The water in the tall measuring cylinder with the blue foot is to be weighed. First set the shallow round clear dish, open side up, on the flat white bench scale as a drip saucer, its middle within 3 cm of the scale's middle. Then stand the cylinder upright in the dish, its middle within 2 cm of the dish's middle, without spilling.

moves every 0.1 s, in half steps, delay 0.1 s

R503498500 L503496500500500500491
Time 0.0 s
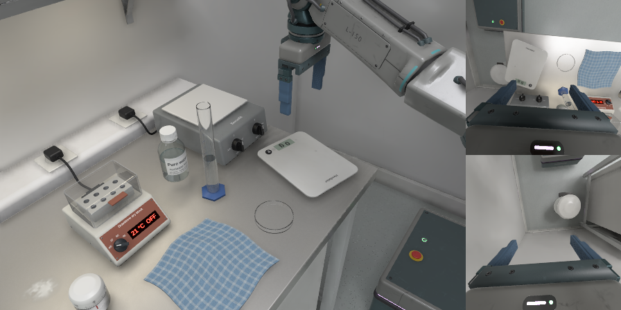C539 R595595595500600500435500424110e660574541 L527600413500600500435500424110e580569343

L500508494
L494524486
L485550475
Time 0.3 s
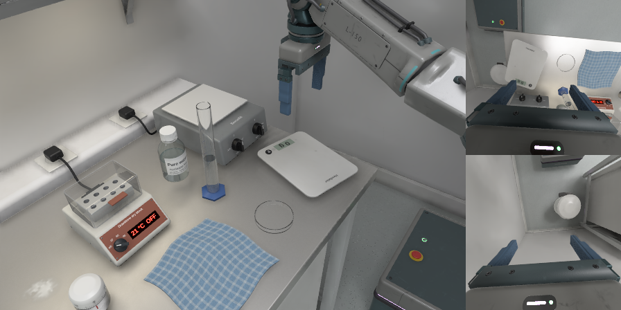C539 R595595595500600500435500424110e660574541 L527600413500600500435500424110e580569343

L477576463
L470596453
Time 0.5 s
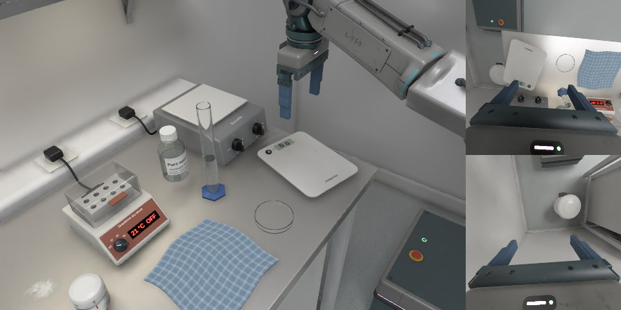C539 R595595595500600500435500424110e660574541 L526603411500600500435500424101e581569342

L464608448
L464614445
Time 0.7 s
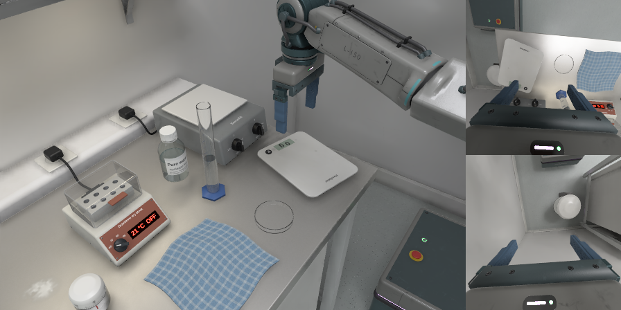C539 R595595595500600500435500424110e660574541 L524611408501600500435500424101e583570341

L464616445
L467616448
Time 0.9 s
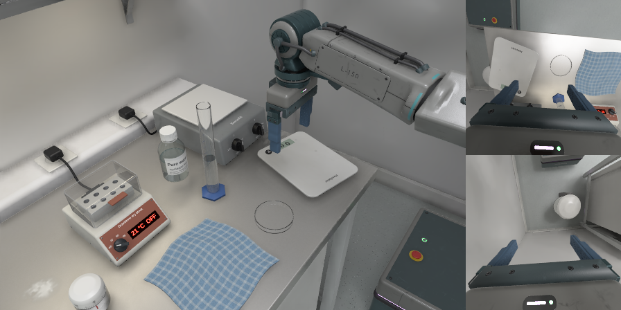C539 R595595595500600500435500424110e660574541 L520620404501600500435501424101e585572341

L465614449
L471606454
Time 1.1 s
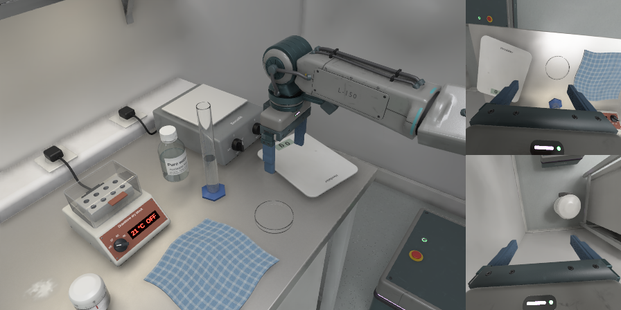C539 R595595595500600500435500424110e660574541 L517629399501600500435501424101e587574341

L473596459
L479582467
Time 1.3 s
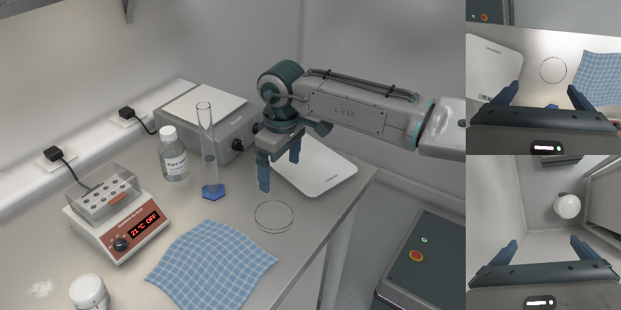C539 R595595595500600500435500424110e660574541 L515638396501600500435501424101e589577343

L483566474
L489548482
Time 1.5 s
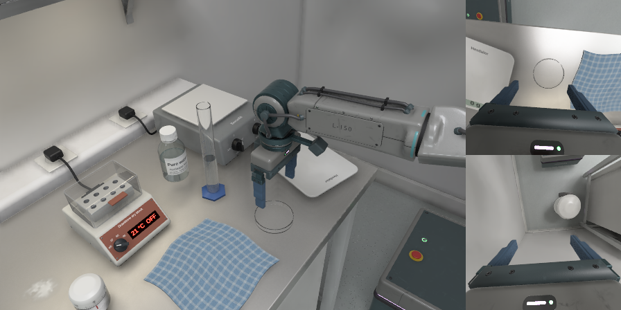C539 R595595595500600500435500424110e660574541 L512646393501600500435501424101e589580346

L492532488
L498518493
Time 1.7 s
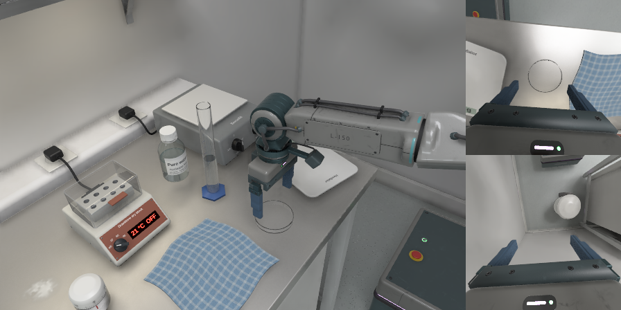C539 R595595595500600500435500424110e660574541 L511651391501600500435500424101e590581348

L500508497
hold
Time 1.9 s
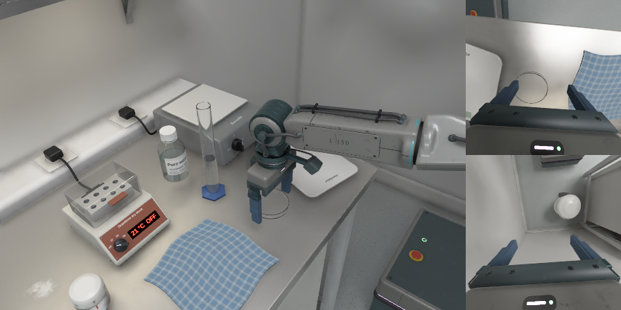C539 R595595595500600500435500424110e660574541 L511653390501600500435500424101e590582349

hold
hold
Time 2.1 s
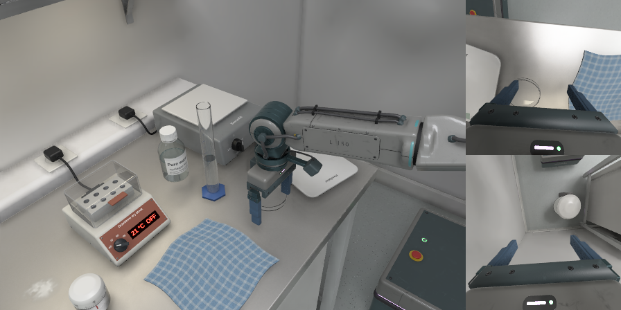C539 R595595595500600500435500424110e660574541 L511654390500600500435500424101e590582349

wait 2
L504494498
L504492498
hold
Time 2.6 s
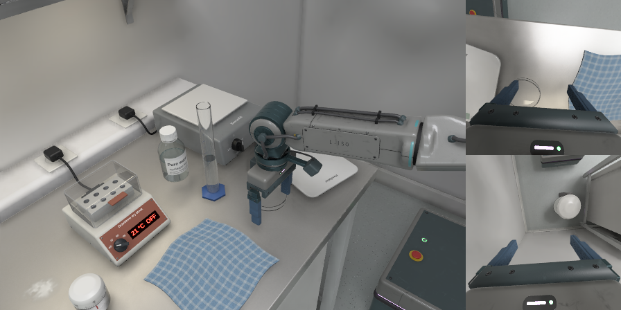C539 R595595595500600500435500424110e660574541 L511653390500600500435500424101e590582349

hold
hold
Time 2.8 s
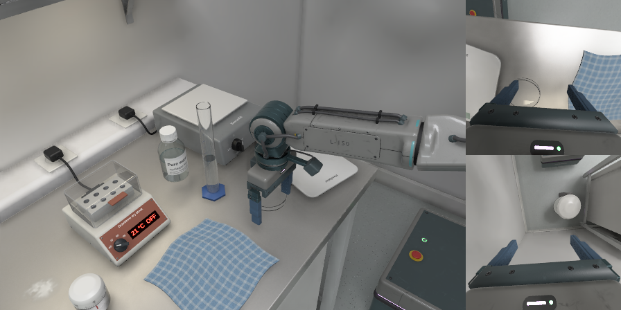C539 R595595595500600500435500424110e660574541 L511653390500600500435500424101e590582348

L502486518500488500500
L501476537500476500500
L501470552501464501500
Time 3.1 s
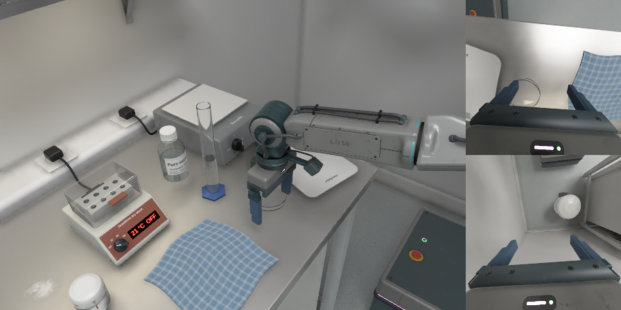C539 R595595595500600500435500424110e660574541 L511653390500600500436500423101e590582348

L500470559500456503500
L501480564500456500500
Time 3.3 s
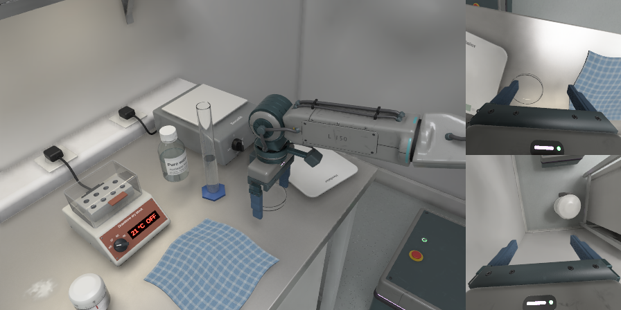C539 R595595595500600500435500424110e660574541 L510651394500600500443500418101e589583350

L501488564500460500500
L501498552500472500500
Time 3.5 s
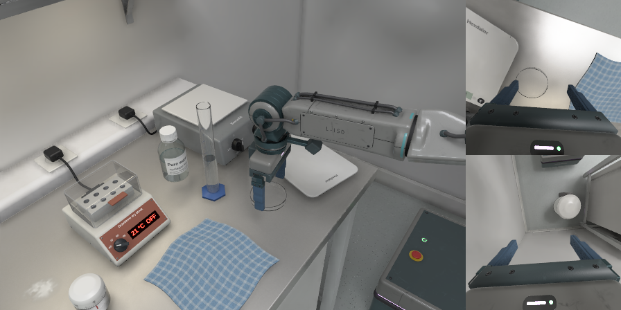C539 R595595595500600500435500424110e660574541 L510649399500600500454500411101e589584353

L501504537
hold
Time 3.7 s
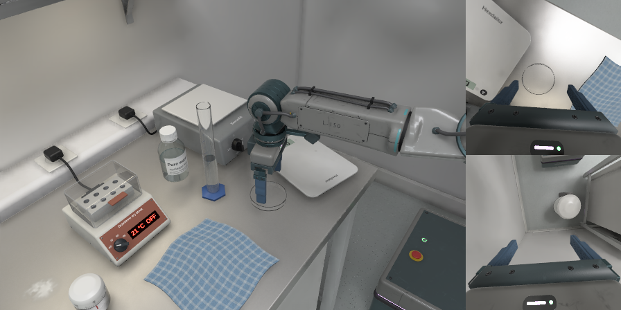C539 R595595595500600500435500424110e660574541 L510649404500600500463500407101e589586358

L502502507
hold
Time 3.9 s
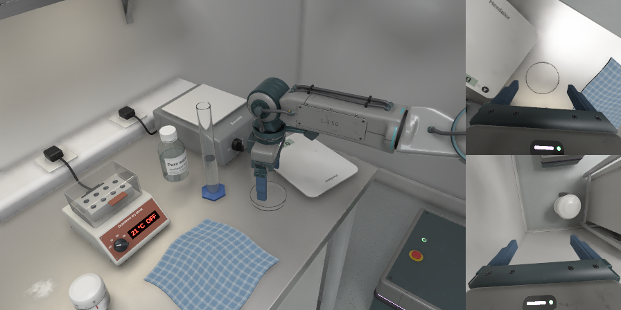C539 R595595595500600500435500424110e660574541 L510650406500600500465500406101e589588360

hold
hold
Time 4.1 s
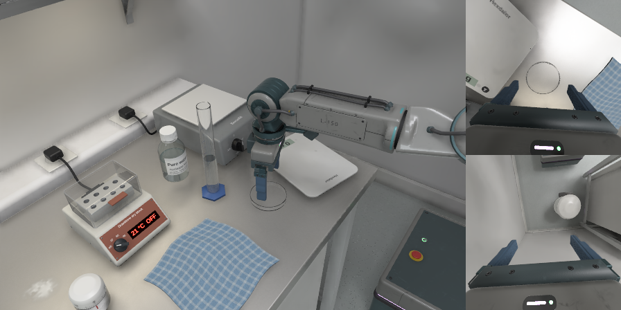C539 R595595595500600500435500424110e660574541 L510650406500600500465500406101e589588360

hold
L503514503
L503532503
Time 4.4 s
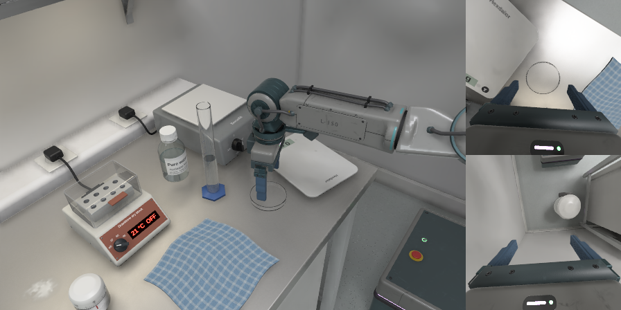C539 R595595595500600500435500424110e660574541 L510650406500600500465500406101e589588360

L501550501
L503558500
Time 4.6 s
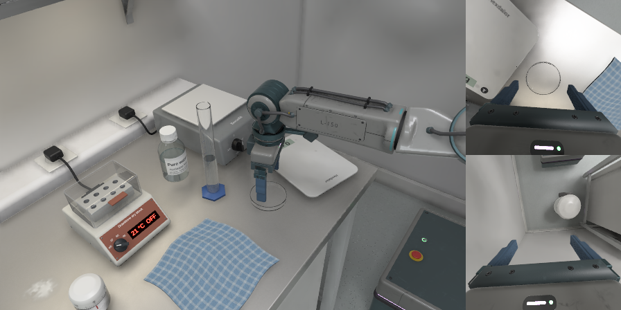C539 R595595595500600500435500424110e660574541 L510652406500600500465500406101e589588361

L503552500
L503540500
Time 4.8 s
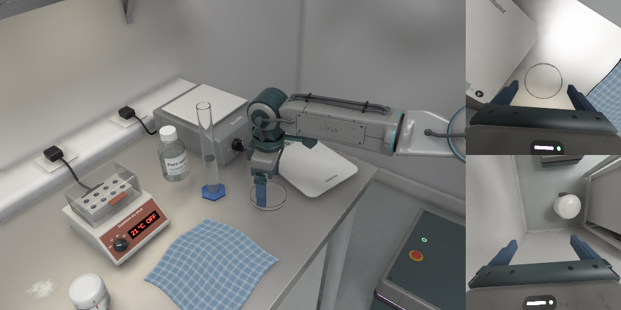C539 R595595595500600500435500424110e660574541 L510656406500600500465500406101e589590363

L503522500
hold
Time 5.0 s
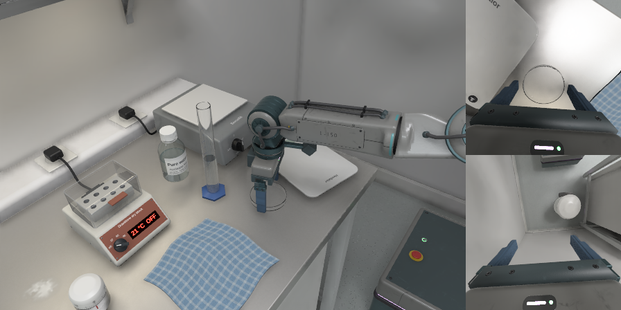C539 R595595595500600500435500424110e660574541 L510661406500600500465500406101e590591365

hold
L503498500500498500481
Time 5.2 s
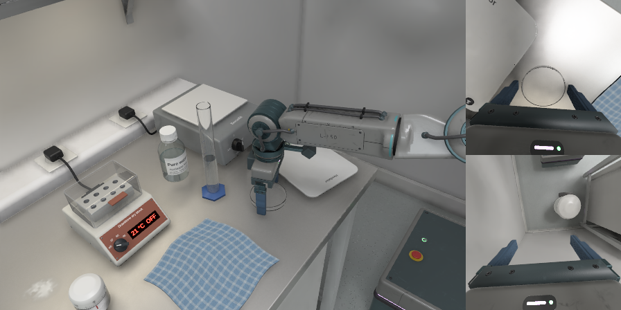C539 R595595595500600500435500424110e660574541 L510662406500600500465500406101e590591366

hold
hold
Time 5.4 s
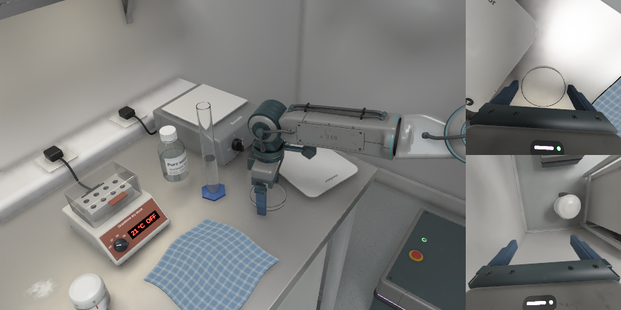C539 R595595595500600500435500424110e660574541 L510662406500600500465500406101e590591366

hold
hold
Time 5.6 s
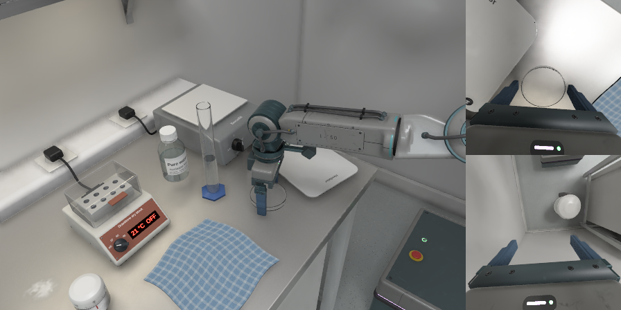C539 R595595595500600500435500424110e660574541 L510662406500600500466500406095e590591366

hold
L501496501500500500492
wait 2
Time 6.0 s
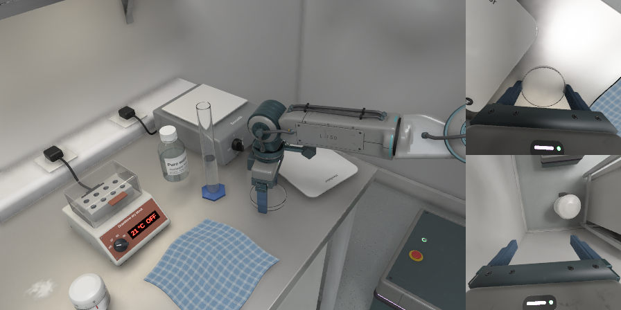C539 R595595595500600500435500424110e660574541 L510662406500600500466500406087e590591366

L503496500
hold
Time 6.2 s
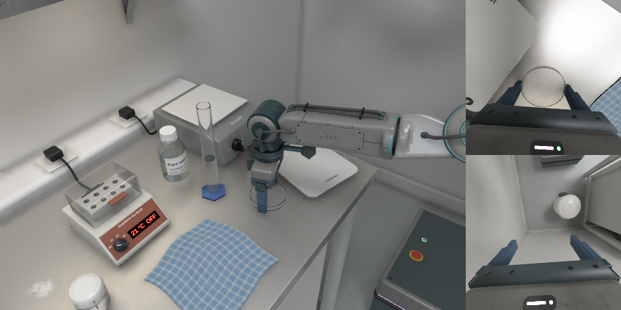C539 R595595595500600500435500424110e660574541 L510662406500600500466500406087e590591366

hold
L503476500
L507456504
L519434520
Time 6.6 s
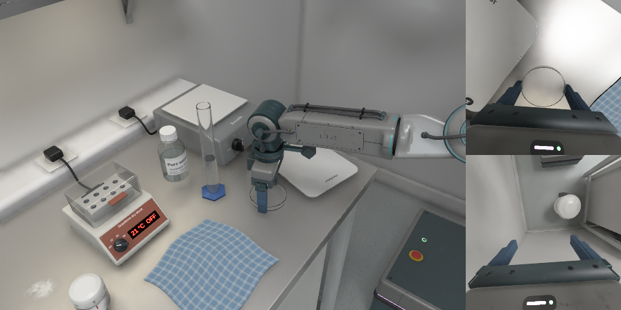C539 R595595595500600500435500424110e660574541 L510662406500600500466500406087e590591366

L538426538
L559440563
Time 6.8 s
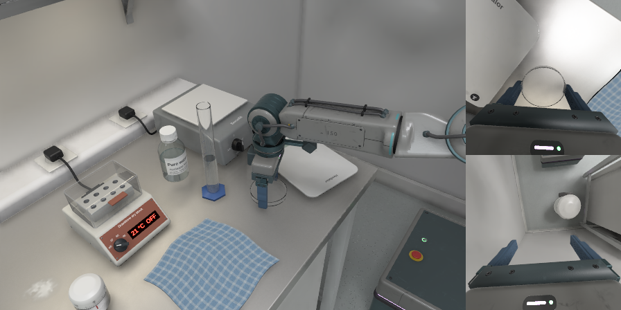C539 R595595595500600500435500424110e660574541 L511658407500600500466500406087e590590364

L577462582
L586484593
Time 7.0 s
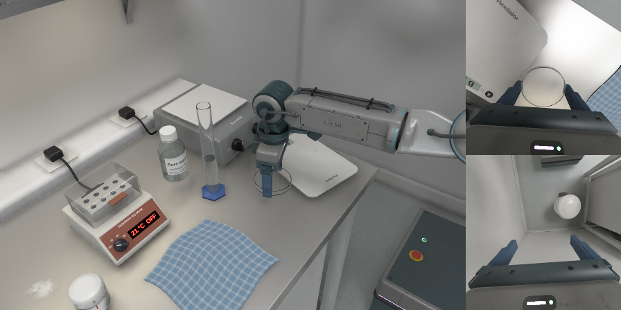C539 R595595595500600500435500424110e660574541 L514652411500600500466500406087e591591363

L587494594
L580500587
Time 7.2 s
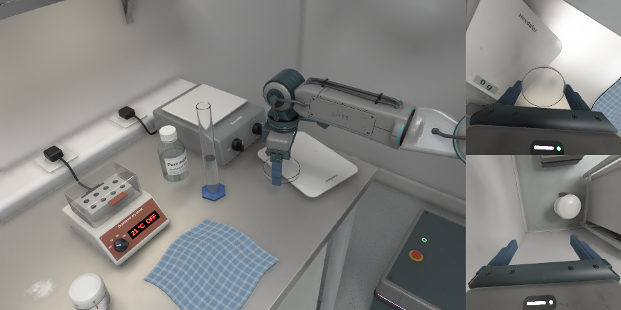C539 R595595595500600500435500424110e660574541 L521650418500600500466500406087e595594366

L571502576
L558510561
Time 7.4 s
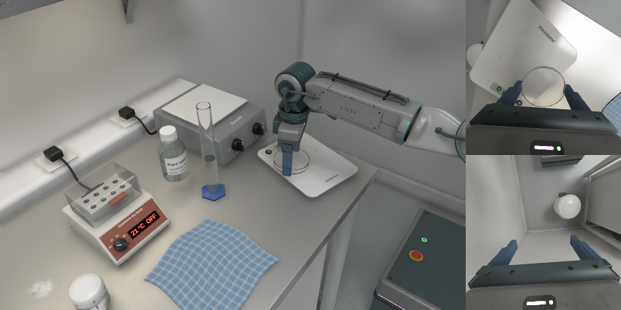C539 R595595595500600500435500424110e660574541 L527651425500600500466500406087e599598370

L544516546
L530518530
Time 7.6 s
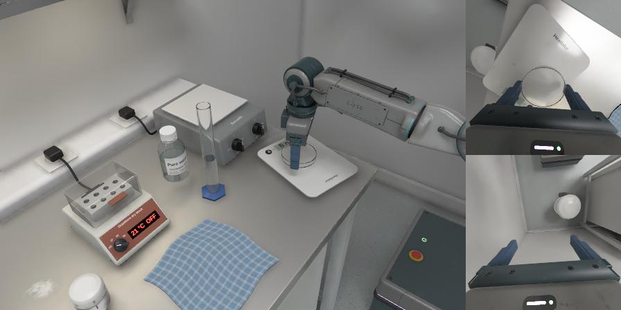C539 R595595595500600500435500424110e660574541 L532651431500600500466500406087e603601374

L516516515
L507510507
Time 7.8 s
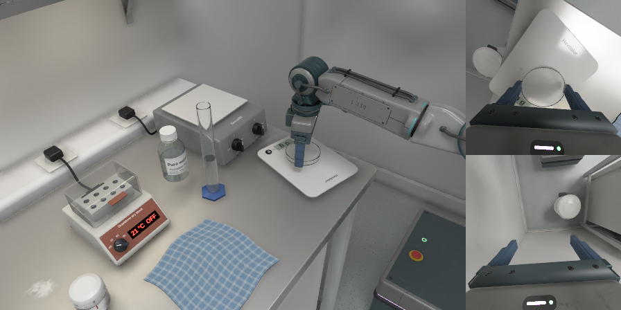C539 R595595595500600500435500424110e660574541 L535653434500600500466500406087e606602377

hold
hold
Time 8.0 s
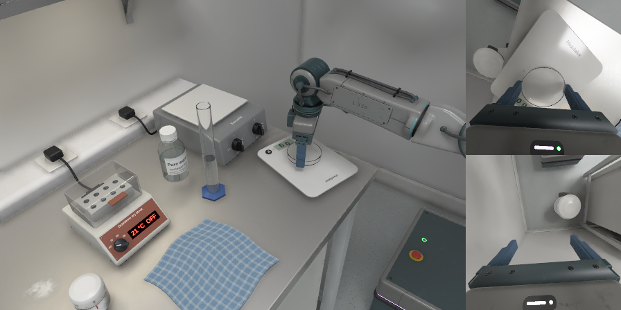C539 R595595595500600500435500424110e660574541 L536654435500600500466500406087e606603378

L503498500
hold
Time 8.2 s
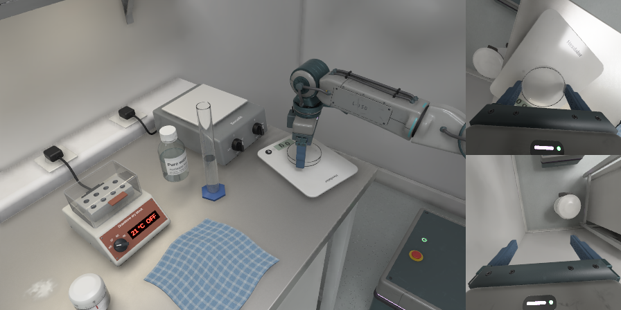C539 R595595595500600500435500424110e660574541 L536655435500600500466500406087e606603378

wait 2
L501506499
L501514499
L501518499
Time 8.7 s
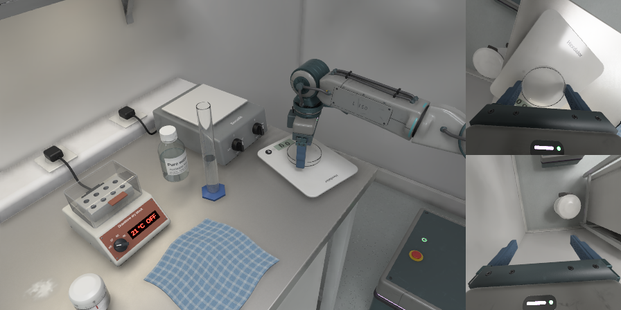C539 R595595595500600500435500424110e660574541 L536655435500600500466500406087e607603378

L503516500500500500516
hold
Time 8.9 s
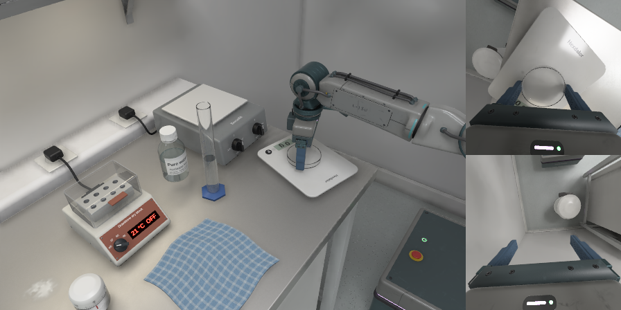C539 R595595595500600500435500424110e660574541 L536657435500600500466500406087e607603378

hold
hold
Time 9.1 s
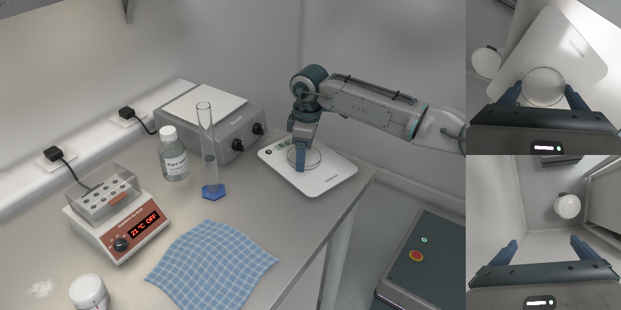C539 R595595595500600500435500424110e660574541 L536658435500600500466500406087e607603379

L500498500
hold
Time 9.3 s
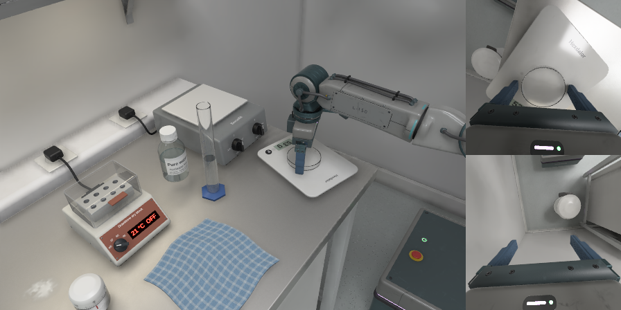C539 R595595595500600500435500424110e660574541 L536658435500600500466500406103e607603379

hold
hold
